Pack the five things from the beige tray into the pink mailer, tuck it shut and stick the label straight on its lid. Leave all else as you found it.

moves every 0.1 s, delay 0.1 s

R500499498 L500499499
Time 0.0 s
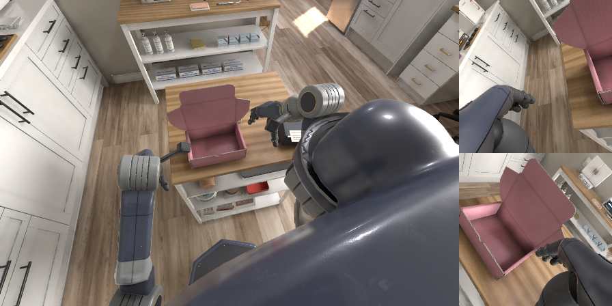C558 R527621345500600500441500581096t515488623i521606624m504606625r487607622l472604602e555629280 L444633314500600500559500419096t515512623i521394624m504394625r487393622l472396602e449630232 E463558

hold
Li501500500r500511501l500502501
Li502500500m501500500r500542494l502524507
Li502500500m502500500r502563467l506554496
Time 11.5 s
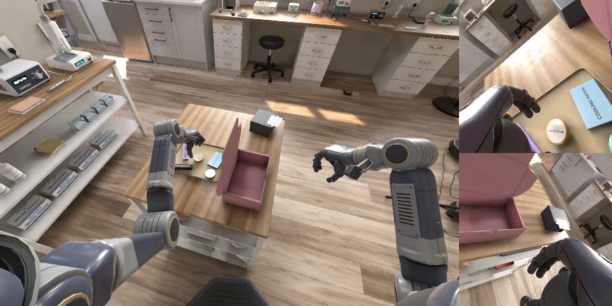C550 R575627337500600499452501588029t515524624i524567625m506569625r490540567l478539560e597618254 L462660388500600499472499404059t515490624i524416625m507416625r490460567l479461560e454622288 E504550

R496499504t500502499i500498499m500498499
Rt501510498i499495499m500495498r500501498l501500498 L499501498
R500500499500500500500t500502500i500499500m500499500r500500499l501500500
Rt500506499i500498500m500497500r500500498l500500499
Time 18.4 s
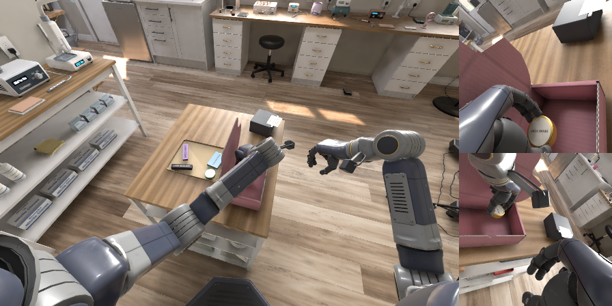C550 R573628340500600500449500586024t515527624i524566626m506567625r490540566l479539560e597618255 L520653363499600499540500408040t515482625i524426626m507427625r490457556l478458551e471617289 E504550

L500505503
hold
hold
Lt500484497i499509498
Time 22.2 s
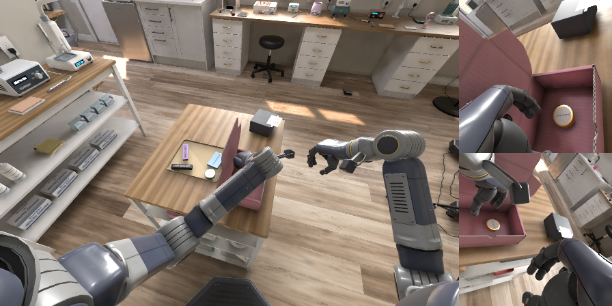C550 R573628340500600500449500586024t515527624i524566626m506567625r490540566l479539560e597618255 L516652346500600500532500405056t515489625i524418626m507417626r490460566l479461560e464627277 E504550

L485501438500509501500
L486500440499509501500
L487500440499509500500
L485501442500509500500
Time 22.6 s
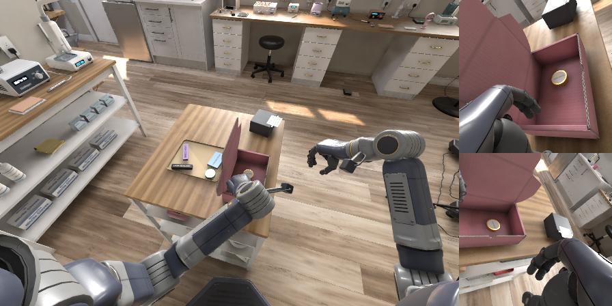C550 R573628340500600500449500586024t515527624i524566626m506567625r490540566l479539560e598618255 L510652320500600500519500402056t515489625i524418626m507417626r490460566l479461560e453634259 E504550

L476502449500511501500
L466503459499513501500
L454504474499515500500
L445505489499518500500
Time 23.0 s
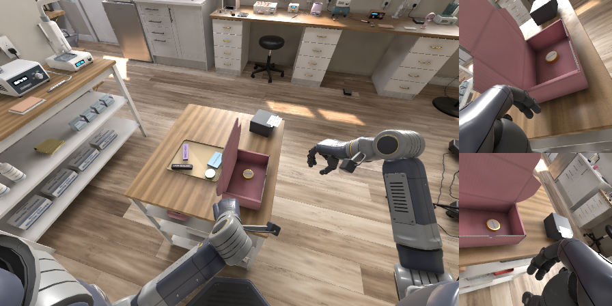C550 R573628340500600500449500586024t515527624i524566626m506567625r490540566l479539560e598618255 L499653304500600500503500400056t515489625i524418626m507417626r490460566l479461560e442635242 E504550

L445505505499522500500
L450503519500525500500
L461502533501527500500
L475502544501529500500
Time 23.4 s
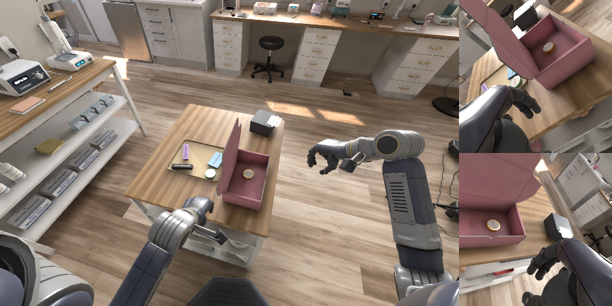C550 R574628341500600500449500586024t515527624i524566626m506567625r490540566l479539560e598618256 L476655311500600499465499406056t515489625i524418626m507417626r490460566l479461560e438630220 E504550

L490501553501530500500
L501500559501530500500
L505500561500530500500
L506500561500529500500
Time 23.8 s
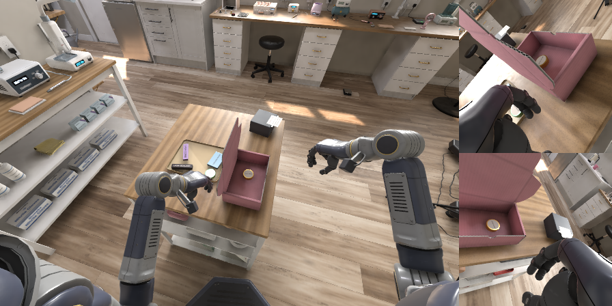C550 R573628340500600500449500586024t515527624i524566626m506567625r490540566l479539560e598618255 L474655332500600500432500427056t515489625i524418626m507417626r490460566l479461560e447635241 E504550

L506499560501528500500
L505500557501527500500
L503506547501523500500
L503512536501517499500
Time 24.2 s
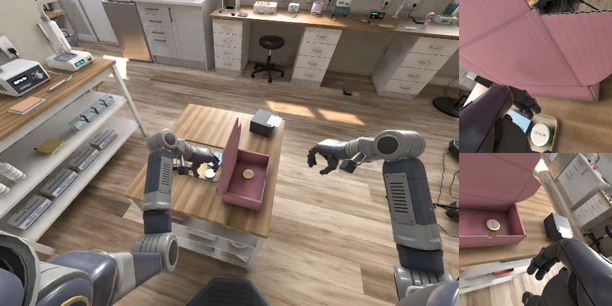C550 R573628340500600500449500586024t515527624i524566626m506567625r490540566l479539560e598618255 L476657360500600499407500464056t515489625i524418626m507417626r490460566l479461560e454626281 E504550

L502514519501510500500
L500513506
L499508500
hold
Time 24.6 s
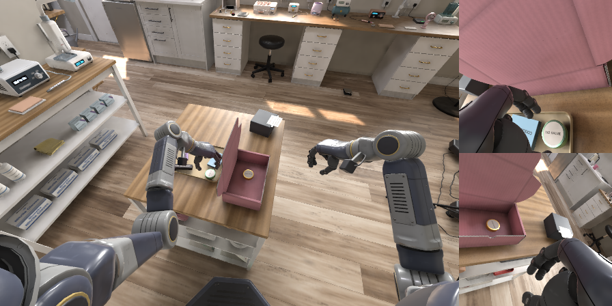C550 R573628340500600500449500586024t515527624i524566626m506567625r490540566l479539560e598618255 L477662366500600500404500473056t515489625i524418626m507417626r490460566l479461560e453623287 E504550

hold
hold
L500504499
L500509499
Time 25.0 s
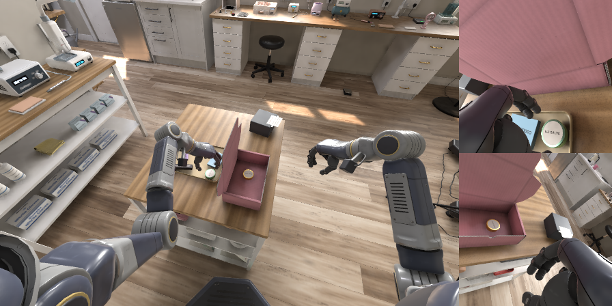C550 R573628340500600500449500586024t515527624i524566626m506567625r490540566l479539560e598618255 L477663366500600500404500473056t515489625i524418626m507417626r490460566l479461560e453623287 E504550

L500515498
L499520499
L499519499
L499514499
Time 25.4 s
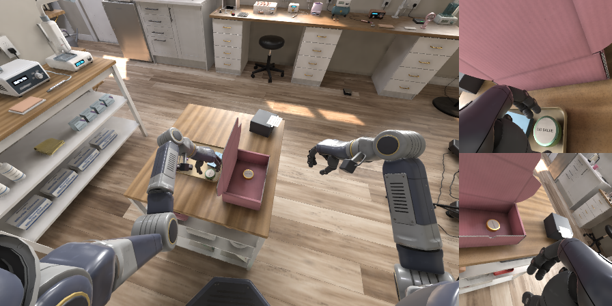C550 R573628340500600500449500586024t515527624i524566626m506567625r490540566l479539560e598618255 L477670366500600500404500473056t515489625i524418626m507417626r490460566l479461560e453623286 E504550

L500509499
L500505499
hold
hold
